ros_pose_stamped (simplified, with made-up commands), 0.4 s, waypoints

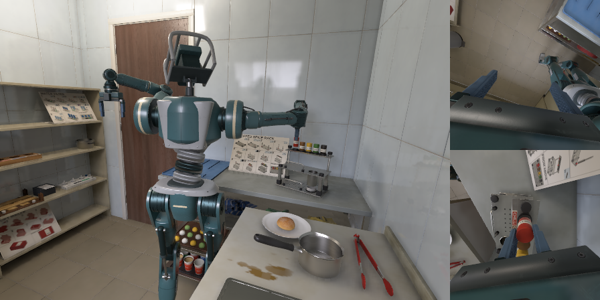R 456 -579 300, 1 0 -100, 96 -28 1, 31. L 154 472 425, 0 0 -100, 0 -100 0, 110. Base. Camera -991 -294 519, 97 12 -22, 13 -99 3
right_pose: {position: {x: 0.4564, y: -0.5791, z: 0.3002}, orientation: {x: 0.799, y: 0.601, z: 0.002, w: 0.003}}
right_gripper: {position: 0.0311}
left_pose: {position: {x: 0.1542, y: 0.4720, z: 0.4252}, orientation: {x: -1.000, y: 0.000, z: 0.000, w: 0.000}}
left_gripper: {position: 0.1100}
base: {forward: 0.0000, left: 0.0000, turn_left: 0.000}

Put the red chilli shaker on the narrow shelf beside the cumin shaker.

right_pose: {position: {x: 0.4568, y: -0.5779, z: 0.2828}, orientation: {x: 0.799, y: 0.601, z: 0.003, w: 0.003}}
right_gripper: {position: 0.0010}
left_pose: {position: {x: 0.1542, y: 0.4719, z: 0.4243}, orientation: {x: -1.000, y: 0.000, z: 0.000, w: 0.000}}
